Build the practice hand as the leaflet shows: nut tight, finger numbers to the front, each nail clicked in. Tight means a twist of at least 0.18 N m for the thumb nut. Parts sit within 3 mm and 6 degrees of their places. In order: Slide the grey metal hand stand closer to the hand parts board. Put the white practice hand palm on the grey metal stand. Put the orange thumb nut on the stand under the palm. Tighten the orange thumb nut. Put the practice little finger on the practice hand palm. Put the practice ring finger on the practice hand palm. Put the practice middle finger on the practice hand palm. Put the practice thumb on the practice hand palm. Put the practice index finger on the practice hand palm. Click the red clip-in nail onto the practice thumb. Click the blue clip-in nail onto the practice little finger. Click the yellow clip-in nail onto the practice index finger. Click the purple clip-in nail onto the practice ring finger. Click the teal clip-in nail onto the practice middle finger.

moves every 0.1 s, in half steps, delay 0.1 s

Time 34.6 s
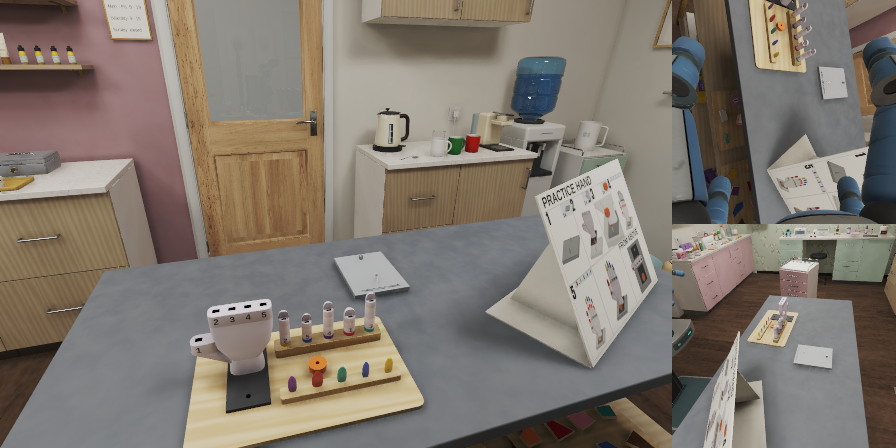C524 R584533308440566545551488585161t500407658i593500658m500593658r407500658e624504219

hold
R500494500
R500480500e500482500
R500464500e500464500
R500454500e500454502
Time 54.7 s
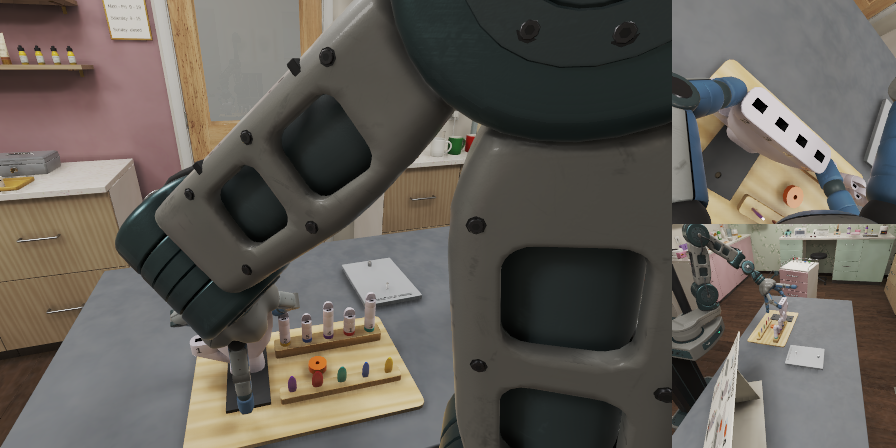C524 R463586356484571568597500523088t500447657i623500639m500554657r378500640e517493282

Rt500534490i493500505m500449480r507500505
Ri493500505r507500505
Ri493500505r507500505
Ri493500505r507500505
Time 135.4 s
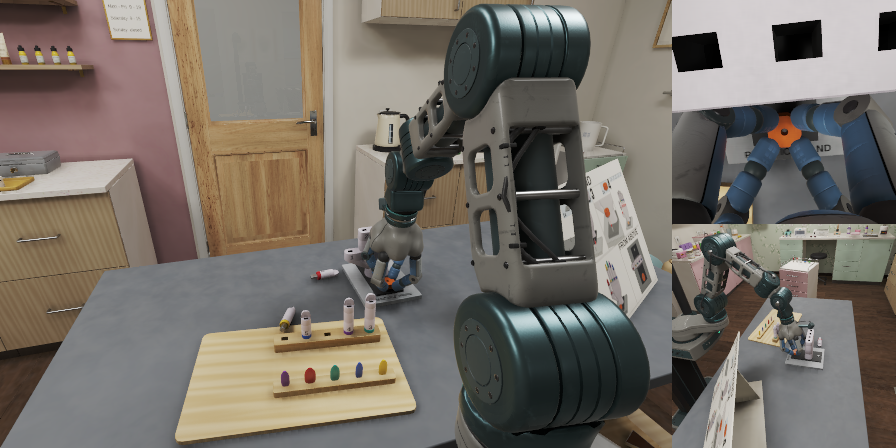C524 R527606410495598519581516444021t500480655i522500656m500520657r481500655e539500339

Rt500497500i503500500m500503500r497500500
hold
hold
R502502500500496500500
R502502500500484498500
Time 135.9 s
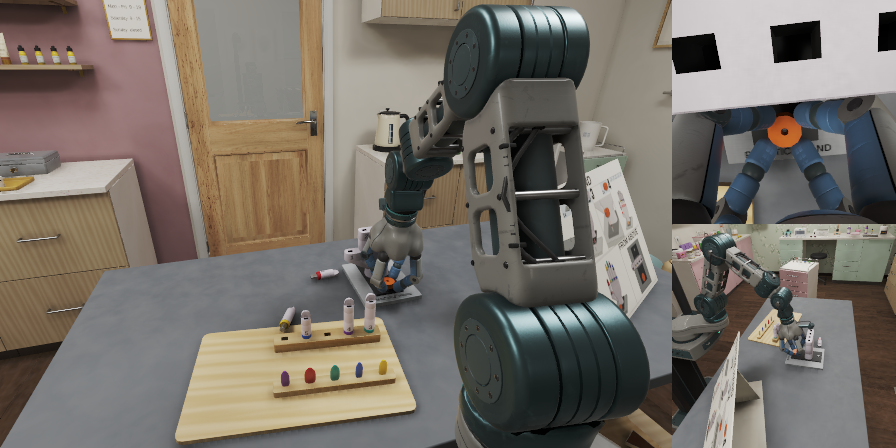C524 R527606410495598519581515444028t500477656i525500657m500524657r478500656e539500339

R500500500501474496500
R500500500501470494500
R500500500501472494500i499500500
R500500500501482496500
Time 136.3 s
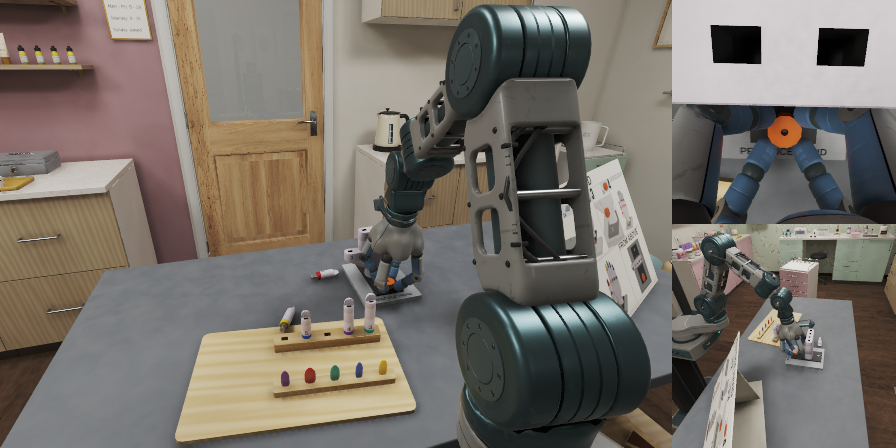C524 R527606410494598519589513457028t500477656i525500657m500523657r478500656e540500340

hold
hold
Rt500496502i497500501m500497501r501500502
hold
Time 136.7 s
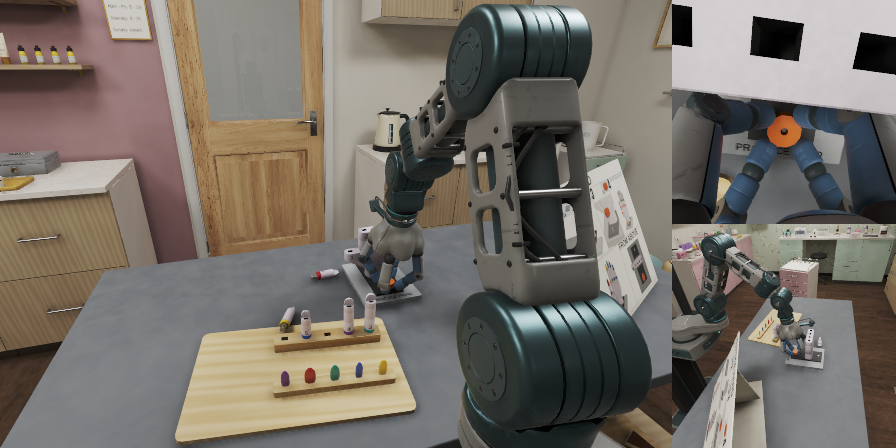C524 R528606410495598519593512464028t500476656i524500657m500523657r478500656e540500340

R500500500i502500500m500496500r502500501
Rt500499500i502500500m500499500r504500500
Rr505500500
Rt500507497i490500496m500490495r509500496
Rt500518492i473500486m500473485r525500485
Rt500527485i460500473m500460471r538500471
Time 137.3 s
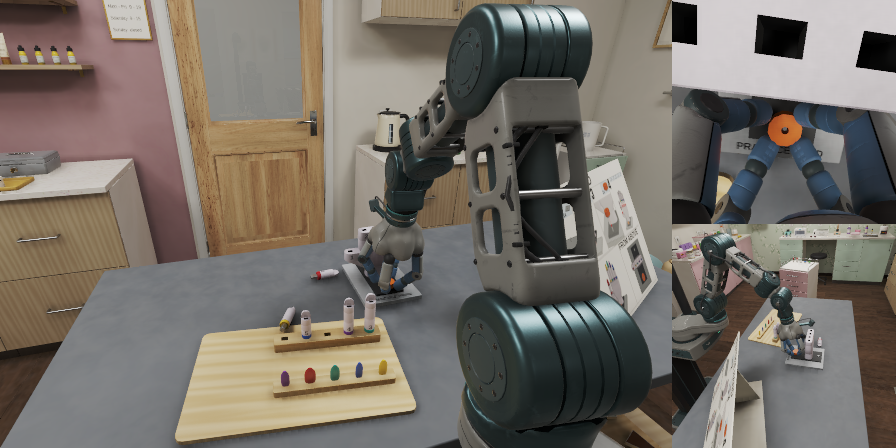C524 R528606410495598518593512465028t500474657i524500657m500521657r481500658e540500340

Ri461500473
Rr537500472
R500500500500502502500i461500473m500461471r538500471
R500500500500508502500t500523487i460500471m500459468r540500469
R500500500498514502500i459500470r540500468
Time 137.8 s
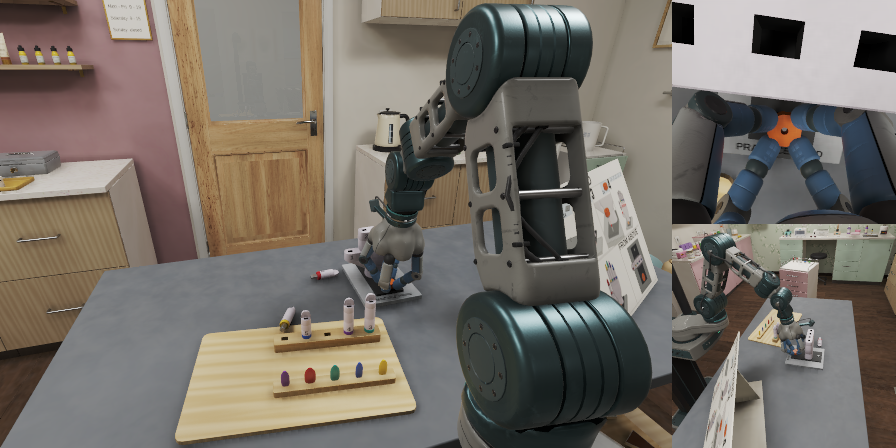C524 R528606410494598519593512464020t500479654i522500656m500519657r482500657e540500340

R498500500498518502500
R498502500497520505500i461500471
R498504502497520505500i468500476
R498504502496518503500
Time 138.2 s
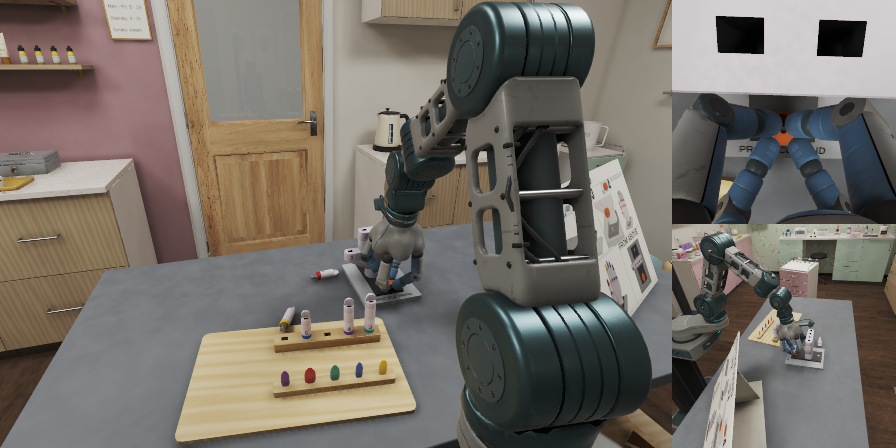C524 R528605410494598520588514454015t500484652i515500653m500518656r482500657e540500339

R498504502496514503500
R498504502496512503500
hold
hold
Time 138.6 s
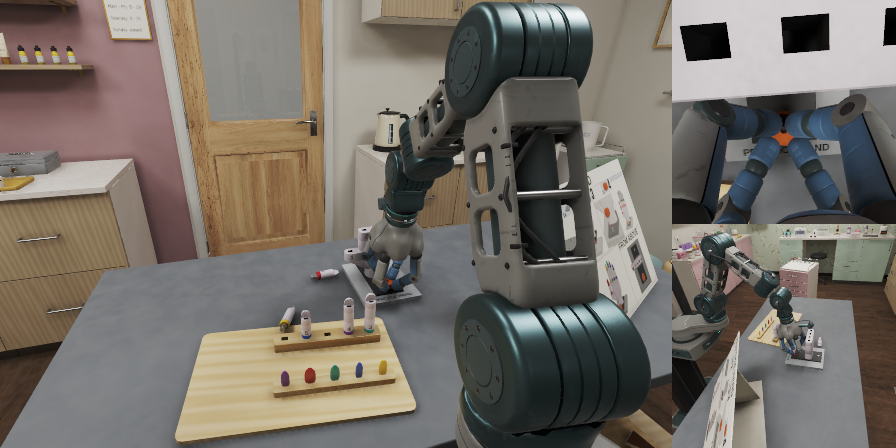C524 R528605410495598520582515446015t500484653i515500653m500518656r482500657e539500339

R500500502500500500500
hold
hold
R500500502
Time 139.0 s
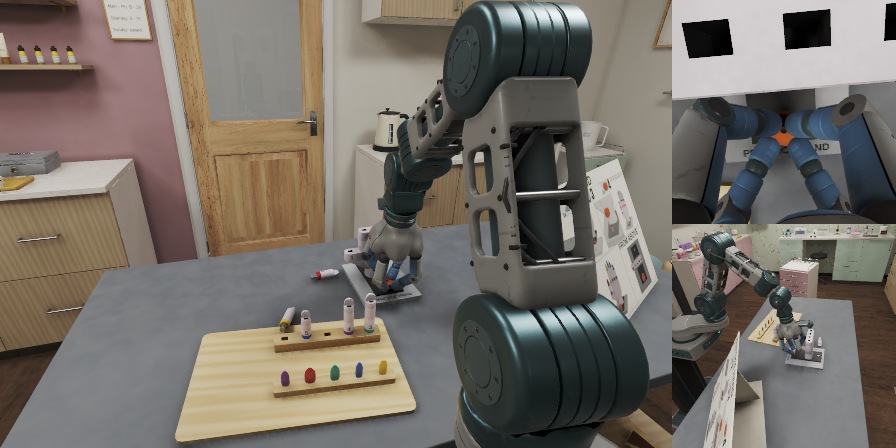C524 R528605410496598521583515446015t500484653i515500653m500518656r482500657e539500338

hold
R500500500500500500500
hold
hold
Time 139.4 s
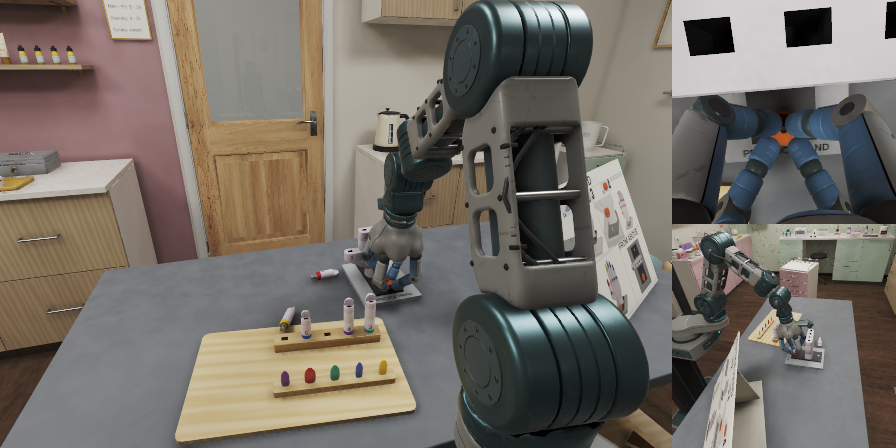C524 R528605410496598522583515446015t500484653i515500653m500518656r482500657e539499338

hold
Rt500517489i469500477m500461470r539500470
Rt500510495i480500488m500473482r527500482
Rt500497502i499500500m500495496r505500496
Rt500489505i511500505m500508501r492500501
Rt500488505i513500505m500509501r491500501
Rt500487505i515500505m500509501r491500501
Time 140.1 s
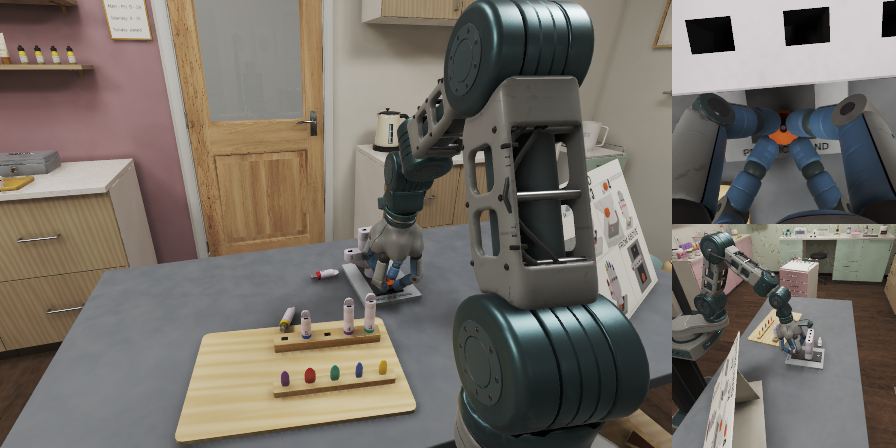C524 R528605410496598522583515446024t500479655i518500654m500522657r478500657e539499338

Rt500495501i512500503m500504500r496500500
Rt500499500i503500501m500501500r499500500
R500500500498496500500t500502499i498500500m500499500r501500500
R500502502496486501500
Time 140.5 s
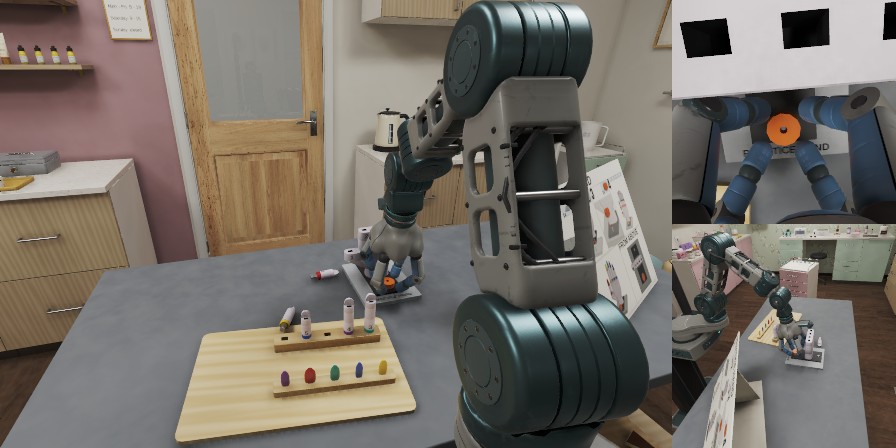C524 R528605410496598521583515446038t500471658i530500658m500528657r472500657e539500338

R500502502498476498500i498500499
R500502500499470496500
R500502500501472494500
hold
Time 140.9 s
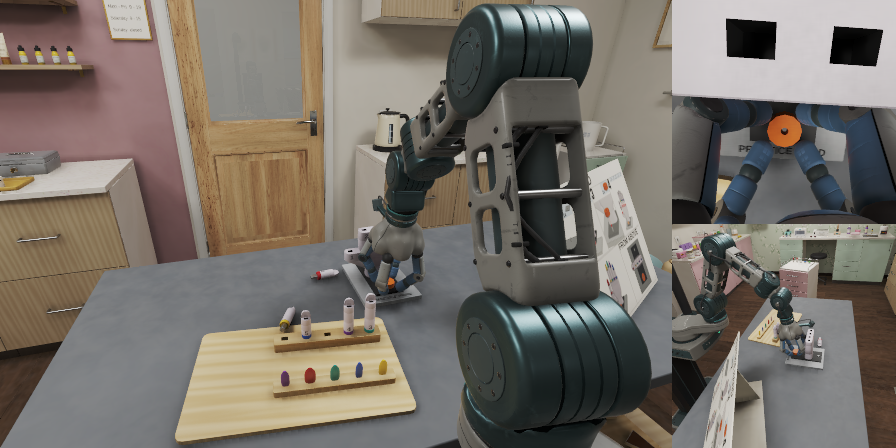C524 R528606410494598519591513461035t500473657i527500657m500527657r473500657e540500340

R500500500
hold
Rt500504500i496500500m500496500r505500500
R500500500500498500500
Rt500504500i496500500m500496500r501500500
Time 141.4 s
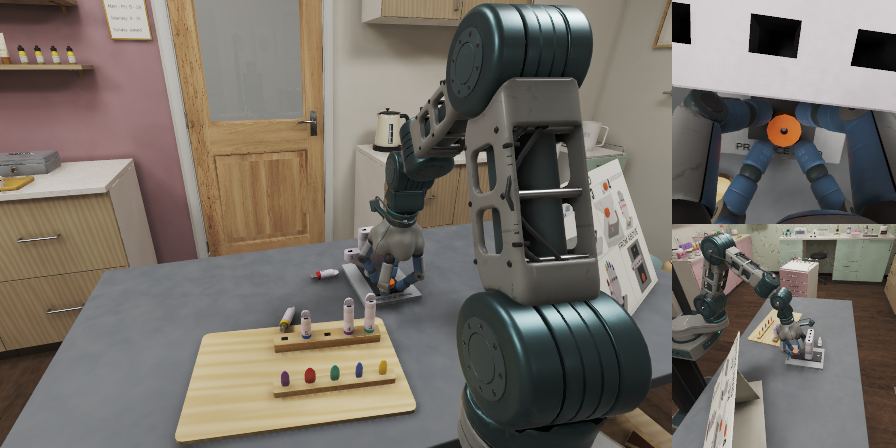C524 R528606410495598519593512464033t500474657i526500657m500526657r473500658e540500340

Rt500499500i501500500m500496500r500500499
R500502502t500499500m500496500
Ri501500500m500496500
Rt500503499i496500499m500497499r505500499
Rt500515493i478500489m500480489r522500489
